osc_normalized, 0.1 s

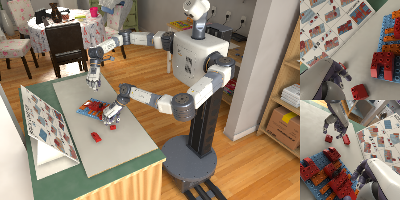R 562 -286 126, 0 0 -100, 64 77 0, 21, tips 17 22 107, 17 72 108, 6 44 74, -10 40 66, -21 39 60. L 597 -43 53, 0 0 -100, -96 27 0, 29, tips 15 -16 124, 15 -77 125, 6 -43 74, -10 -40 66, -22 -39 59. Base. Camera 946 870 888, -45 -68 -58, -83 56 -1

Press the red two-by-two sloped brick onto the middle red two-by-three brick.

[0.000, 0.000, 0.000, 0.000, 0.000, 0.000, 0.56, 0.000, 0.000, 0.000, 0.000, 0.000, 0.000, 0.000, 0.000, 0.000, 0.000, 0.000, 0.000, 0.000, 0.000, 0.000, 0.000, 0.000, 0.000, 0.000, 0.000, 0.000, 0.40, 0.000, 0.000, 0.000, 0.000, 0.000, 0.000, 0.000, 0.000, 0.000, 0.000, 0.000, 0.000, 0.000, 0.000, 0.000, 0.000, 0.000, 0.000]
